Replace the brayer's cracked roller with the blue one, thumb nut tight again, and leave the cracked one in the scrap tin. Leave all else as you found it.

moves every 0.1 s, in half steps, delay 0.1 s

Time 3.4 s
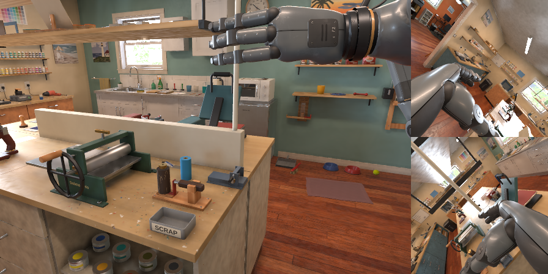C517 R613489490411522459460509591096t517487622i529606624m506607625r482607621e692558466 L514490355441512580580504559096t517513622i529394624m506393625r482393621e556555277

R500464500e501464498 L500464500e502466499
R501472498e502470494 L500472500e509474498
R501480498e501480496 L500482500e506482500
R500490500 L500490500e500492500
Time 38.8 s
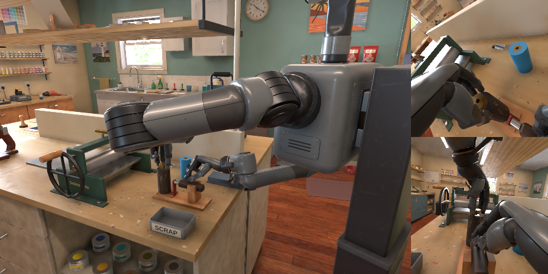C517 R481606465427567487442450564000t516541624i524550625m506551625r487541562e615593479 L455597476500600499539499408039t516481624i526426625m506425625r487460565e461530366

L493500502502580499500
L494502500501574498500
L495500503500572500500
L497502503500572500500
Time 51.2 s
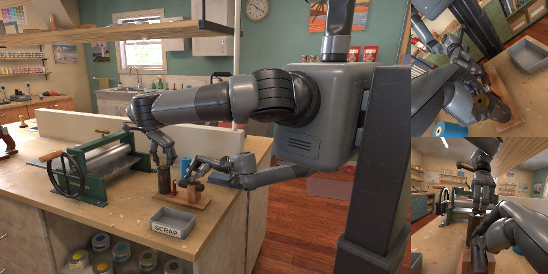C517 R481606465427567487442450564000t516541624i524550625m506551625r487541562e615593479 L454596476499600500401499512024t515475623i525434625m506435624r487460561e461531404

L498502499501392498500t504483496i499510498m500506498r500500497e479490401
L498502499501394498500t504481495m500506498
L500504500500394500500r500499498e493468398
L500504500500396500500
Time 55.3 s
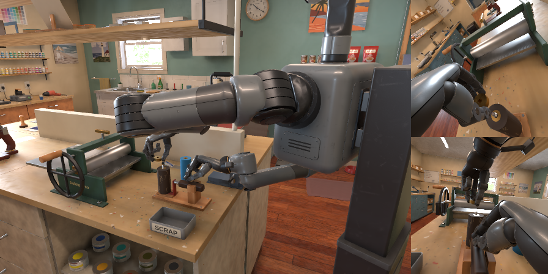C517 R481606465427567487442450564000t516541624i524550625m506551625r487541562e615593479 L448590475487599504598514487023t517474623i525434625m506435624r486457556e459529383

L472510490501566519500
Ri500495498m500496498 L469510492499566520500
R497510503495502495500t501495500i501506501m500507501r500499501 L469510492496564522500
R496498505491502494500t500475502i503529503m500521502r500499503 L470512490496564522500
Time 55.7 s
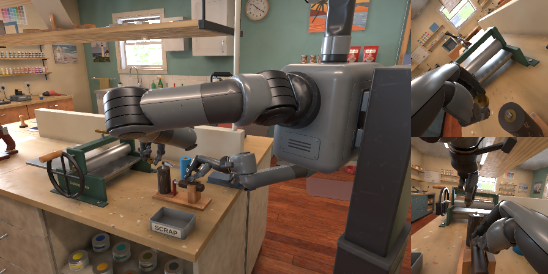C517 R481606465428568486442451565000t516541623i524550625m506551624r487541562e615593479 L442591473474596511577527442023t517474623i525434625m506435624r486457556e460525368

R496470507484502489500t501462501i504540501m500539501r500499504 L469510492494564523500
R494444507479502486500t500460500i503536499e476490529 L472508490491562525500
R481432518470504481500i502520496m500522498r500500502e453484537 L474508489491562526500
R464436534464506480500t500491498i501508497e434478538 L472508490491562526500
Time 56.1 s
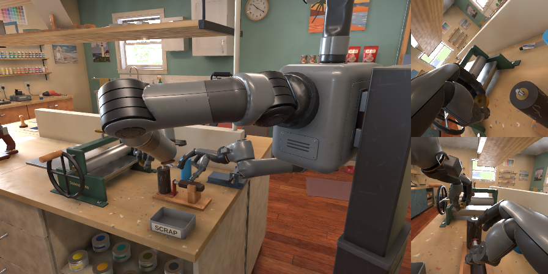C517 R479596467434572476439468573070t517502624i527589626m506589626r487540566e609591484 L435592471463591519536532413023t517474623i525434625m506435624r486457556e463521359

R446462545466504480500 L470510490489562526500
R435490555472502482500t500501500 L470510490488560528500
R440506554479502486500t500501500i500501500 L470510490488560530500
R451508543484502491500e452470530 L472510490486558529500
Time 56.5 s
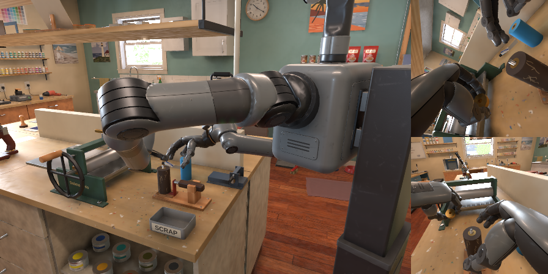C517 R466592477444573462438493578074t517501623i528591625m506592625r487540567e595586490 L429594469455585528487525404023t517474623i525434625m506435624r486457556e465523355

R467506530489502495500e466470534 L474508489487550525500
R480502521493502496500e478476527 L478504490492542523500
R491502512e488488513 L485504494494530515500
L490502497495518509500
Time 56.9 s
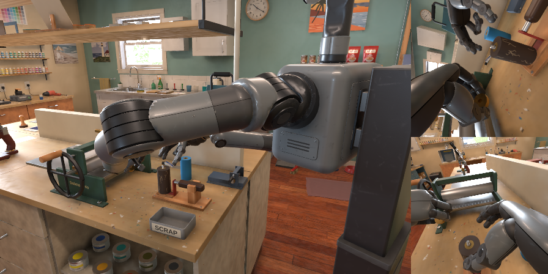C517 R461593481446573457438500578074t517502623i528592625m506592625r487540567e589581495 L424596467452580536454512412023t517474623i525434625m506435624r486457556e466530354

L496500499498510506500t501483495
hold
hold
hold
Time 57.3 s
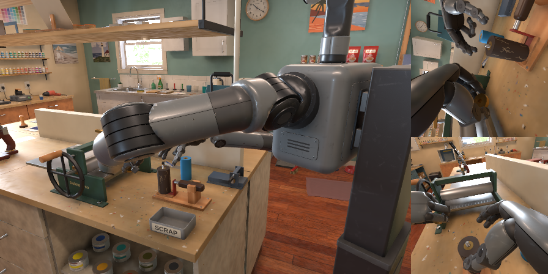C517 R461593482446573458438500579074t517502623i528592625m506592625r487540567e589581495 L424596467451579538450511414023t517474623i525434625m506435624r486457556e466531354

hold
hold
L502498501
L504498499
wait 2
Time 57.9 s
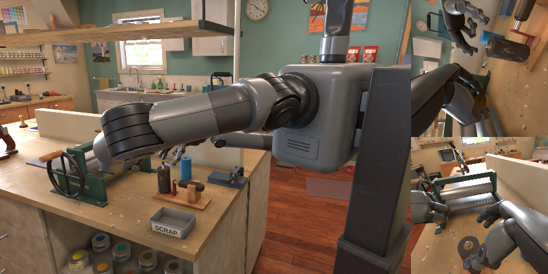C517 R461593482446573458438500579074t517502623i528592625m506592625r487540567e589581495 L424595467451579538450511414023t517474623i525434625m506435624r486457556e466530354

hold
R495502496
R490508491
R484520483e486494498
R479532480e482488505
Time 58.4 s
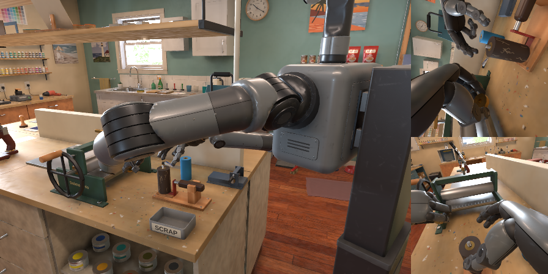C517 R459595480446573458438500579074t517502623i528592625m506592625r487540567e588580494 L424595467451579538450511414023t517474623i525434625m506435624r486457556e466530354

R483538485e488494499
R492540492t500504500i500497500m500497500e496504491
R497534495t500503500i500498500m500499500
R501524498t500508501i500496501m500496500r500500499
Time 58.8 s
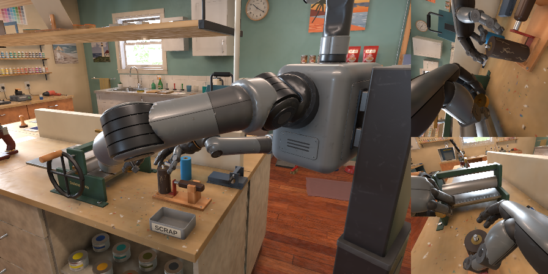C517 R456603477446573458438500579070t517504623i528590625m506590625r487540567e586580493 L424596467451579538450511414023t517474623i525434625m506435624r486457556e466530354

Rt500503500i500497500m500497500r500500501
R500502500t500506500i500497500r500500499
Rt500499500i500500499r500500501
Rt500504500i500496500m500494500
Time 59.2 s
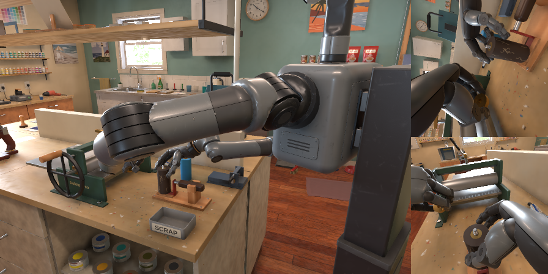C517 R456605477446573458438500579063t517508624i527587625m506588625r487540567e586581493 L424595467451579538450511414023t517474623i525434625m506435624r486457556e466530354

Rt500509500i499490500m500488500
Rt500511500i499487500m500488500
Rt500510500i499488500m500488500
Rt500496500i500495500m500498500
Rt500503499i500499500m500498499r500500499
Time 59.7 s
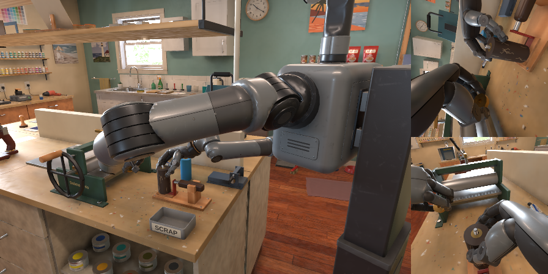C517 R456605477446573458438500579045t517515624i526576625m506576625r487540567e586581493 L424595467451579538450511414023t517474623i525434625m506435624r486457556e466530354

Rt501511498i500497499m500496498r500500497
Rt501520497i500495499m500494498 Lt503483496
R502500501i500493499m500493498r500500497
Rt501518497i499491499m500490498r500500497
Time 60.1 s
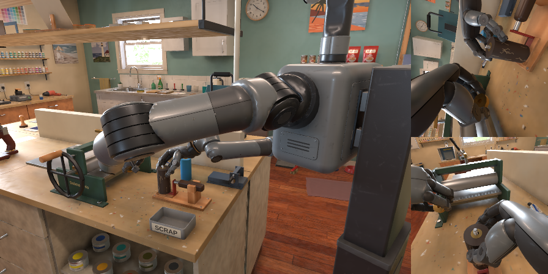C517 R456605477446573458438500579043t517516623i526576625m506576624r487540564e586581493 L424595467451579538450511414023t517474623i525434625m506435624r486457556e466530354

Rr500500497
Rr500500497
Rr500500497
R500494500
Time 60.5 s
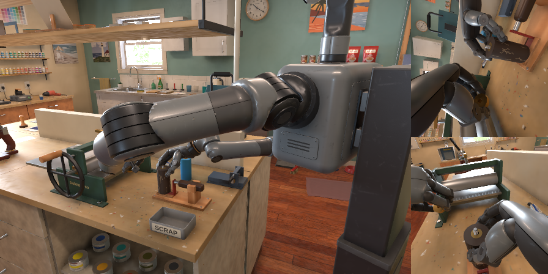C517 R456605477446573458438500579043t517516623i526575625m506575625r487540560e586581493 L424595467451579538450511414023t517475623i525434625m506435624r486457556e466530354

R500484500r500501497e496490514
R500464500e494482523
R500440500e492480523
R502420501r500501499e488480522
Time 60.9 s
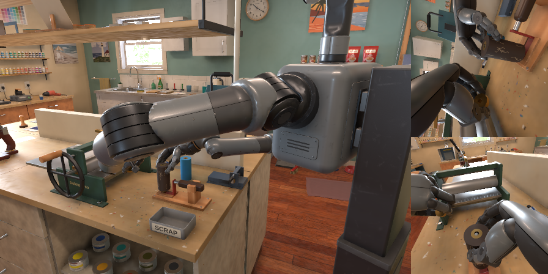C517 R456598477446573458438500579043t517516623i526575625m506575625r487541558e585578496 L424596467451579538450511414023t517475623i525434625m506435624r486457556e466530354

R502408499e484476521
R501404498e480472521
R501406498e476470518
R504420485500494500500e479476515
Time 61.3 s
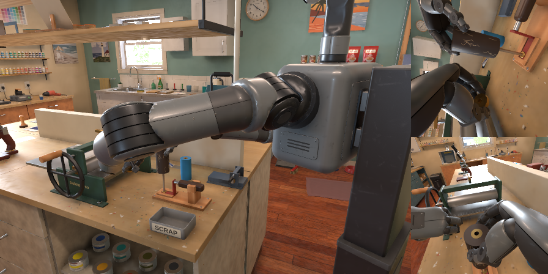C517 R456578477446573458438500579043t516516623i526575625m506575625r487542557e581572501 L424595467451579538450511414023t517475623i525434625m506435624r486457556e466530354

R513446454500484500500e487486509
R521476425500474500500e498496501
R525500409500470500500e503504497
R524514403500468500500e504508495 Lt501483496i499512496
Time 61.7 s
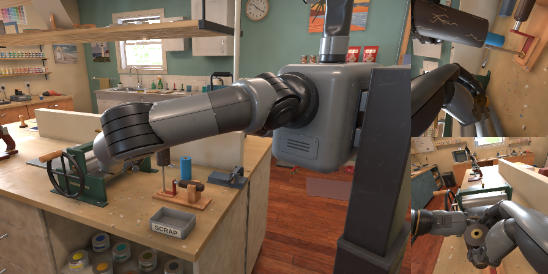C517 R460572463454573449426499567043t516516623i526575625m506575625r487542557e580571501 L424595467451579538450511414023t517475623i525434625m506435624r486457556e466530354

R524520403498466499500e502508494
R524520403498466499500e498506491
R526522405500466500500e494496498
R525532409500468500500e494494500
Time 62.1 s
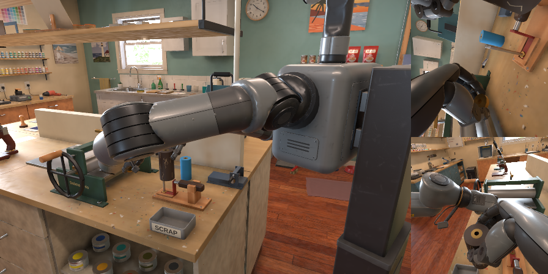C517 R466576441468573439412500547043t516516623i526575625m506575625r487542557e579572500 L424595467451579538450511414023t516475624i525435625m506435624r486457556e466530354

R522550419500472500500e498504493
R517564436498478499500e502514486
R511570461498486499500e508518486
R505562481500492500500t503518497r500501499
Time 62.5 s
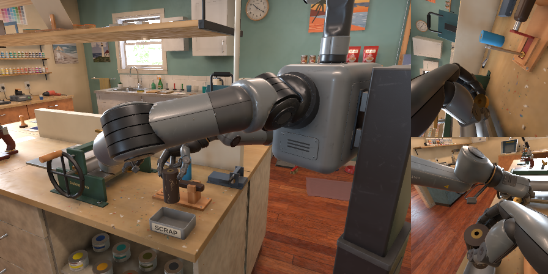C517 R470589427479573435405500531043t516516623i526575625m506575625r487542557e580574498 L424596467451579538450511414023t516475624i525435625m506435624r486457556e466530354

R504544495
R502528501
hold
hold
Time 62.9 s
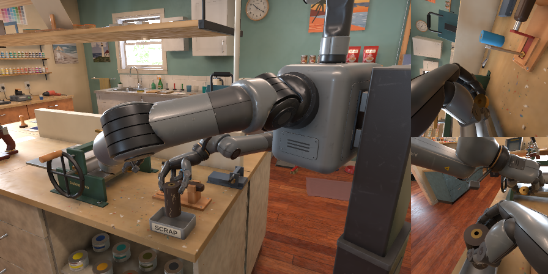C517 R471596426479573434405500530043t517516624i526575625m506575625r486543556e581576496 L424595467451579538450511414023t516475624i525435625m506435624r486457556e466530354

hold
hold
R501506502
R503516505 Lt503482496i499510497
R503532505
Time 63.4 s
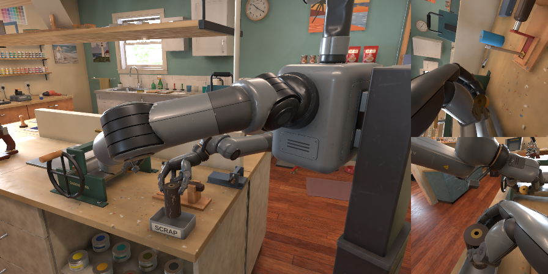C517 R471598427479573434405500530043t517516624i526575625m506575625r486543556e582577496 L424595467451579538450511414023t516475624i525435625m506435624r486457556e466530354

R501544502
R500546500
R502538501
R502526501
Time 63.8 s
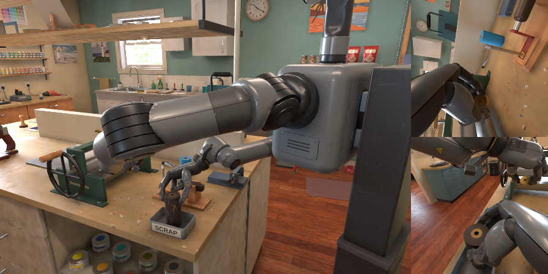C517 R471607427479573434405500530043t517516624i526575625m506575625r486543556e584579494 L424596467451579538450511414023t517475624i525435625m506435624r486457556e466530354

R500516500t501514498i500493499m500493498
R501508498t500505500i500498500m500498500
R502506501t500499500i500501500m500501500
Rt500499500i500502500m500502500
